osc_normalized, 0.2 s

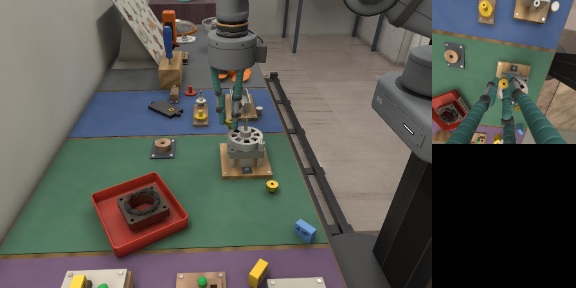R 508 -12 100, -1 0 -100, -63 -78 1, 24. Base. Camera 569 663 489, -3 -83 -56, -100 4 -1

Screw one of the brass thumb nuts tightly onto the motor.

[-0.007, 0.000, -0.005, 0.007, -0.003, -0.090, 0.79, 0.000, 0.000, 0.000]
